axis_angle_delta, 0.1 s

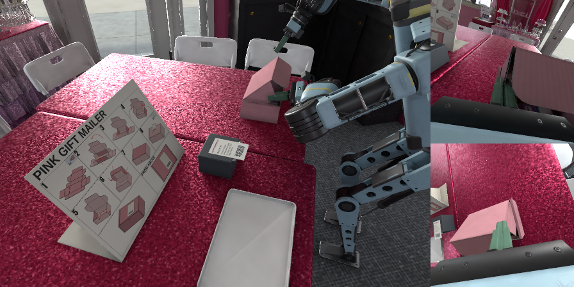R 521 -104 206, 44 31 -84, 10 -95 -30, 0. L 477 107 107, 95 14 -27, 15 -99 2, 2. Base. Camera 299 1027 669, 31 -69 -66, -91 -40 -1

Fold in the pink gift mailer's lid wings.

right position: 0.6 4.7 -0.4; rotation: -0.46 0.84 0.30 7.5; gripper: 0.0
left position: 0.0 0.0 0.0; rotation: 0.11 -0.99 0.04 0.1; gripper: 0.0
base: 0.0 0.0 0.0
